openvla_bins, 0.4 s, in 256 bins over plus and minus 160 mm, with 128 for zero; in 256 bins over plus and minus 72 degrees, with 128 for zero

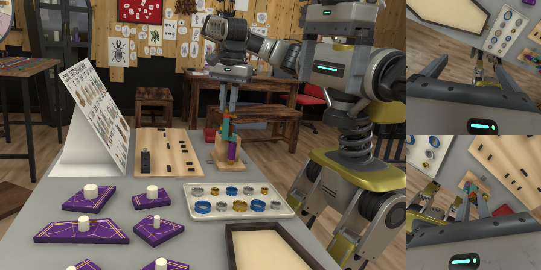R 70 -80 932, -7 95 30, -88 -20 44, 18. L 212 -94 562, -7 95 30, -35 -31 89, 110. Base. Camera 383, 7 -95 -30

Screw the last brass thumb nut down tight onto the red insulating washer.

128 128 128 128 128 128 0 128 128 128 128 128 128 255 128 128 128
